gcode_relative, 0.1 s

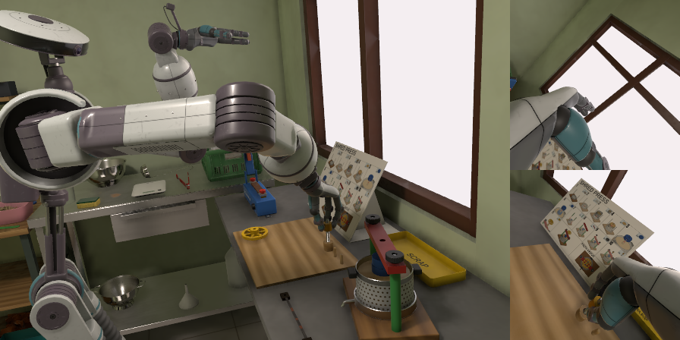R 741 -182 102, 1 0 -100, 97 25 1, 17, tips 21 38 153, 33 72 154, 9 80 154. L 611 95 720, 71 -68 -17, -69 -72 3, 119, tips 21 14 152, 30 -130 154, 6 -130 154. Base. Camera 109 -1245 631, 35 90 -26, 92 -38 -11

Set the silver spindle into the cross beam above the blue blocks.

T1 G91 G1 X-0.5 Y-1.2 Z18.5 A0.0 B-0.1 C0.5 S2.7
